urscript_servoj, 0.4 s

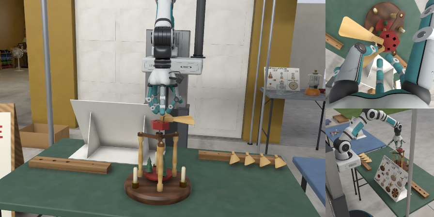R joints -7 50 76 2 53 106, 705 90 292, 2 3 -100, -17 -99 -3, 27, tips 0 -21 147, 113 -37 129, 14 19 148, -12 17 147, -113 -37 129. Torso joints 862. Base. Camera 1734 235 529, -97 -14 -22, -15 99 3
servoj([-0.1271, 0.8652, 1.3310, 0.0351, 0.9235, 1.8469])
rq_move(211)
set_thumb([0.000, -0.021, 0.147])
set_index([0.113, -0.037, 0.129])
set_middle([0.014, 0.019, 0.148])
set_ring([-0.012, 0.017, 0.147])
set_little([-0.113, -0.037, 0.129])
set_torso([0.862])
set_base([0.000, 0.000, 0.0000])

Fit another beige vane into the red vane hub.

servoj([-0.2266, 0.6590, 1.7097, 0.0121, 0.5522, 1.5887])
rq_move(201)
set_thumb([0.000, -0.024, 0.147])
set_middle([0.015, 0.020, 0.147])
set_ring([-0.014, 0.020, 0.147])
set_little([-0.112, -0.037, 0.130])
set_base([0.000, 0.000, 0.0002])
